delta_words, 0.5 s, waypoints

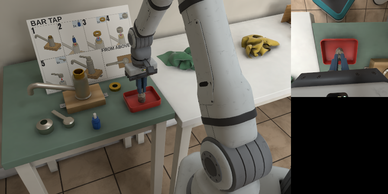R -17 622 766, 0 100 0, -89 0 -45, 8. Base. Camera 687, 0 65 76, 100 0 0

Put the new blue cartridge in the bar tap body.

R down 2 tipaway 0 open 18
